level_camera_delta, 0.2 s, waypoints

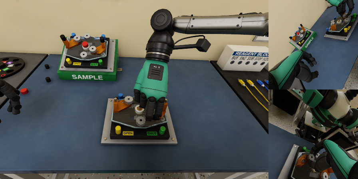R 69 296 229, 0 100 -4, -21 -4 -98, 20, tips 14 29 124, 24 64 125, 6 64 125, -10 41 57, -22 41 52. L -287 268 182, 0 100 0, -41 0 -91, 21, tips 15 -28 125, 24 -65 126, 6 -64 126, -10 -40 66, -22 -39 60. Base. Head -16 32. Camera 377, 4 69 73, 100 -6 0

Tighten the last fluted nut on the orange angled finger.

R499500499501493500486t500501500i500499500m499500500r500499501l500499501 L501500500500501500501t500501500r500500499l500500500 B500500499 E499500
